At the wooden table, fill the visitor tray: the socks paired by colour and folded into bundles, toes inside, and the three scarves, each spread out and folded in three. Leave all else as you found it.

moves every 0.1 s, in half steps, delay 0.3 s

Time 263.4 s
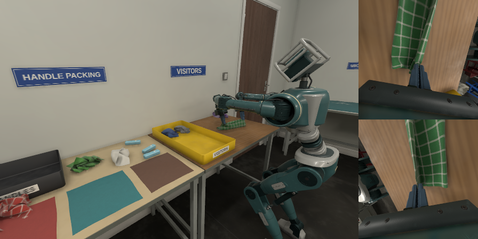C517 R638610591509590457459543580002e706567604 L588611570525593472539463415002e576554513

R494516518494500495500 L491514516494500498500
R496512512 L496510509496500499500
R499504504
hold
R500500500500500500500
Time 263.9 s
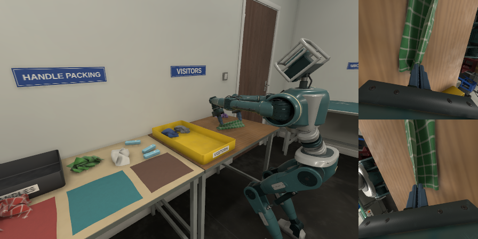C517 R636614597514584448460553575002e699568602 L585614575529589464536455418002e588558523

R500500500
hold
hold
R500502503500500500508 L498500499500500500510
R500502503500500500514 L499502502500500500514
R498504503 L499506504
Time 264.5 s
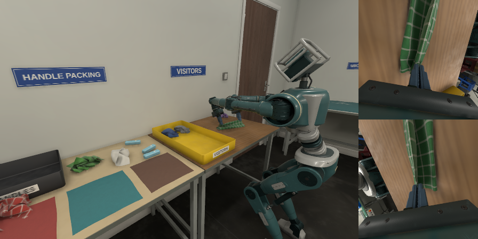C517 R635614597514584448460553575002e699568602 L585615575529589464536455418002e588558523

R497508508502500501504 L498508506502500501504
R490514520511500506500 L491510518509498504500
R484516531521502508500 L486510532517498508500
R484508535524502511500 L485506536520498510500
R485500534523502510500 L484500535518498509500
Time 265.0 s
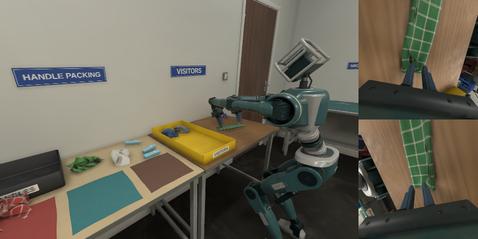C517 R635616599513585449460551576020e698568602 L584616576528589465536456418020e590559524

R488498529521504508500 L486496529517498508500
R492496524520504510504 L490494523517498508504
R497490518520502510500 L490490513518498509500
R500484510520502510506 L491484506520498507507
R501478508520504513500 L490476500519496504500
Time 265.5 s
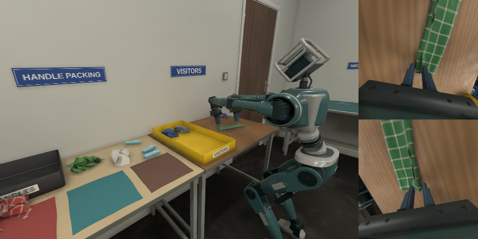C517 R631617607504595468458531586020e701565603 L580616585521596481541474413020e588557523

R504470508520504513503 L491470496519496504503
R505464506520502513500 L488462493521498506500
R504462505519502512500 L486460492519498504500e459470454
R503476502512502507500 L491476496512498501500e477480470
R502492501 L497494498504500501500e491494488
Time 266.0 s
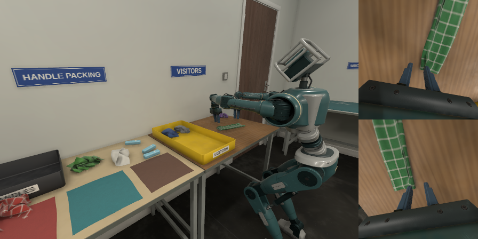C517 R631610611491599489458506591030e710562605 L577609585513599501545495411030e574550511

Le498500499
hold
R502496504499502502503 L506500499500500500514
R510486520499512502500 L527500500498502503500
R520472540498524503500 L549500502497506508519
